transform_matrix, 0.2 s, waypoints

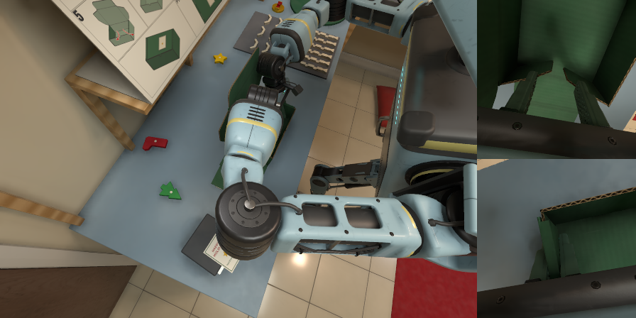R 374 -111 19, -43 3 -90, 6 100 0, 10. L 434 86 77, 1 -1 -100, -100 7 -1, 52. Base. Camera 369 444 726, 12 -40 -91, -93 -38 5
right matrix: -0.900 0.065 -0.430 0.374 0.059 0.998 0.026 -0.111 0.431 -0.002 -0.902 0.019; gripper: 0.010
left matrix: -0.070 -0.998 0.008 0.434 -0.998 0.070 -0.006 0.086 0.005 -0.008 -1.000 0.077; gripper: 0.052
base: 0.000 0.000 0.000

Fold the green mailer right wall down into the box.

right matrix: -0.874 0.068 -0.481 0.371 0.059 0.998 0.033 -0.111 0.482 0.000 -0.876 0.003; gripper: 0.008
left matrix: -0.066 -0.998 -0.008 0.435 -0.998 0.066 0.003 0.089 -0.003 0.008 -1.000 0.066; gripper: 0.054
